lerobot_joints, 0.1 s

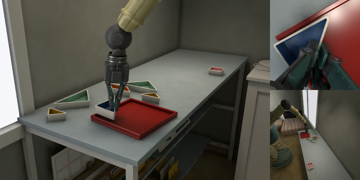R joints 132 -4 17 98 -17 -31 84, 772 -24 60, 7 5 -100, -82 -57 -8, 3. Torso joints 613. Base. Camera 266 721 436, 47 -82 -34, -87 -50 0
{"j1.pos": 131.6, "j2.pos": -3.9, "j3.pos": 17.4, "j4.pos": 97.8, "j5.pos": -17.4, "j6.pos": -31.1, "j7.pos": 83.7, "grip.pos": 3, "t1.pos": 613.4, "forward.pos": 0.0, "left.pos": 0.0, "turn_left.pos": 0.0}

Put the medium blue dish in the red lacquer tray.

{"j1.pos": 131.2, "j2.pos": -3.9, "j3.pos": 17.3, "j4.pos": 97.9, "j5.pos": -17.5, "j6.pos": -30.5, "j7.pos": 83.5, "grip.pos": 0, "t1.pos": 613.4, "forward.pos": 0.1, "left.pos": 0.0, "turn_left.pos": 0.0}
